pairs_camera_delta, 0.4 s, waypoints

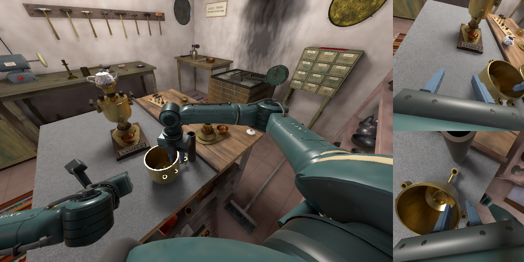R -79 114 531, 1 79 62, 97 14 -18, 34. L -259 153 403, -41 7 91, 85 -33 41, 63. Base. Head -27 38. Camera 550, 0 -79 -62

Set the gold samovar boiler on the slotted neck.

R: position x=+0 y=+35 z=+27 rotation rx=+0.1 ry=+0.0 rz=+0.1 | L: rotation rx=+0.0 ry=+0.0 rz=-0.1 | base forward=+0 left=+0 turn_left=+0.0 | head pan=+0.1 tilt=+0.0
